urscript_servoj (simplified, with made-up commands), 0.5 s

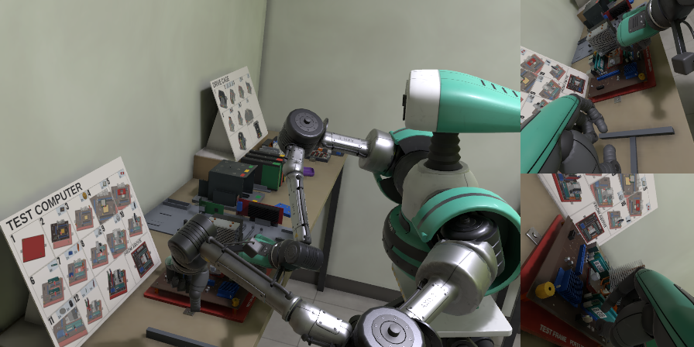R joints 112 0 -122 106 67 -113 121, 428 -59 894, 6 -57 -82, 87 -37 32, 2, tips 15 35 124, 16 60 125, 7 44 74, -9 41 66, -21 39 59. L joints 74 53 -57 90 104 -79 -48, 526 195 966, -1 0 -100, -18 98 0, 8, tips 17 -31 106, 18 -64 108, 6 -44 74, -10 -40 66, -22 -39 60. Torso joints 234. Base. Camera 434 1057 1565, -1 -94 -35, -99 -3 10
right: servoj([1.9523, -0.0018, -2.1247, 1.8477, 1.1761, -1.9641, 2.1035])
right: rq_move(249)
right: set_thumb([0.015, 0.035, 0.124])
right: set_index([0.016, 0.060, 0.125])
right: set_middle([0.007, 0.044, 0.074])
right: set_ring([-0.009, 0.041, 0.066])
right: set_little([-0.021, 0.039, 0.059])
left: servoj([1.2981, 0.9308, -0.9865, 1.5718, 1.8076, -1.3792, -0.8384])
left: rq_move(233)
left: set_thumb([0.017, -0.031, 0.106])
left: set_index([0.018, -0.064, 0.108])
left: set_middle([0.006, -0.044, 0.074])
left: set_ring([-0.010, -0.040, 0.066])
left: set_little([-0.022, -0.039, 0.060])
set_torso([0.234])
set_base([0.000, 0.000, 0.0000])

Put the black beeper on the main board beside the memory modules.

right: servoj([2.0655, 0.0146, -2.0920, 1.8917, 1.2588, -1.9607, 2.0731])
right: rq_move(231)
right: set_thumb([0.015, 0.030, 0.124])
right: set_index([0.015, 0.064, 0.125])
right: set_middle([0.007, 0.044, 0.073])
left: servoj([1.2987, 0.9327, -0.9868, 1.5740, 1.8087, -1.3787, -0.8380])
left: set_thumb([0.017, -0.030, 0.106])
left: set_little([-0.021, -0.039, 0.060])
set_base([0.000, 0.000, -0.0001])
